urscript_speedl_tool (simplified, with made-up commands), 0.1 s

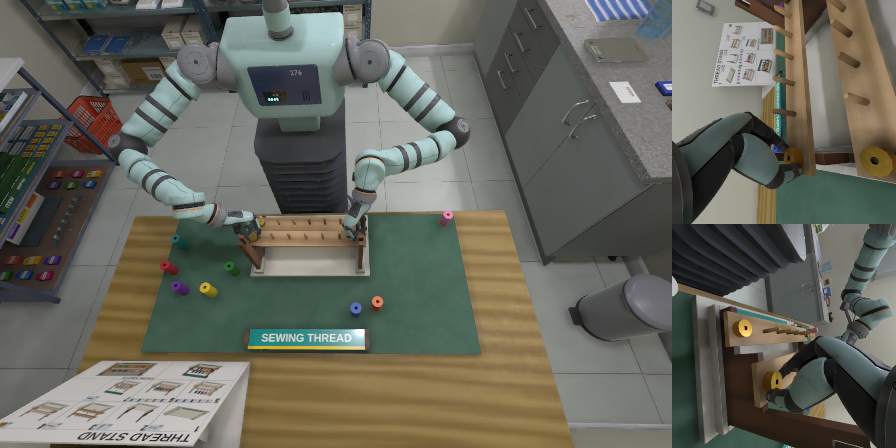R -278 780 387, 20 91 -37, 88 1 48, 8, tips 11 23 104, 13 51 105, 6 37 55. L 28 781 382, 29 91 -30, 72 -1 69, 8, tips 14 -24 104, 13 -54 105, 5 -37 56. Base. Camera 913, -5 88 48, 100 5 0

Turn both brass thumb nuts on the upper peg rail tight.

right: speedl(in_tool([0.001, 0.004, 0.001, 0.35, 0.02, 0.72]), a=5)
right: rq_move(255)
right: set_thumb([0.000, 0.000, 0.000])
right: set_index([0.000, 0.000, 0.000])
right: set_middle([0.000, 0.000, 0.000])
left: speedl(in_tool([-0.002, 0.003, -0.002, 0.39, -0.01, 0.77]), a=5)
left: rq_move(255)
left: set_thumb([0.000, 0.000, 0.000])
left: set_index([0.003, 0.010, -0.009])
left: set_middle([0.000, 0.000, 0.000])
set_base([0.000, 0.000, 0.00])
